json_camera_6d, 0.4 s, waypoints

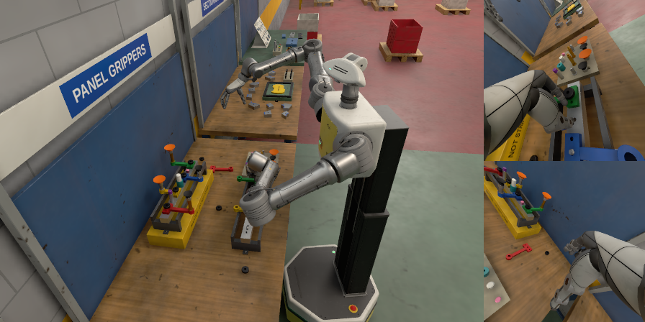R -42 -325 1827, 5 81 58, -97 19 -17, 104, tips 9 -10 133, 25 112 135, 6 113 135, -11 113 131. L 72 103 1601, 5 81 58, 20 56 -80, 16, tips 14 -24 134, 17 -66 134, 7 -47 80, -11 -44 71. Base. Camera 1134, -5 -81 -58
{"right": {"position": [-0.042, -0.325, 1.827], "rotation": [0.246, 0.557, -0.794, -0.968, 0.185, -0.170], "gripper": 0.104, "thumb": [0.009, -0.010, 0.133], "index": [0.025, 0.112, 0.135], "middle": [0.006, 0.113, 0.135], "ring": [-0.011, 0.113, 0.131]}, "left": {"position": [0.072, 0.103, 1.601], "rotation": [0.978, -0.156, 0.135, 0.201, 0.563, -0.802], "gripper": 0.016, "thumb": [0.014, -0.024, 0.134], "index": [0.017, -0.066, 0.134], "middle": [0.007, -0.047, 0.080], "ring": [-0.011, -0.044, 0.071]}, "base": [0.000, 0.000, 0.000]}

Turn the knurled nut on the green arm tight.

{"right": {"position": [-0.041, -0.326, 1.829], "rotation": [0.246, 0.556, -0.794, -0.968, 0.183, -0.171], "gripper": 0.104, "thumb": [0.009, -0.010, 0.133], "index": [0.025, 0.112, 0.135], "middle": [0.007, 0.113, 0.135], "ring": [-0.011, 0.113, 0.131]}, "left": {"position": [0.094, 0.089, 1.619], "rotation": [0.978, -0.156, 0.137, 0.202, 0.561, -0.803], "gripper": 0.022, "thumb": [0.015, -0.024, 0.134], "index": [0.015, -0.079, 0.136], "middle": [0.007, -0.046, 0.080], "ring": [-0.011, -0.044, 0.070]}, "base": [0.000, 0.000, 0.000]}
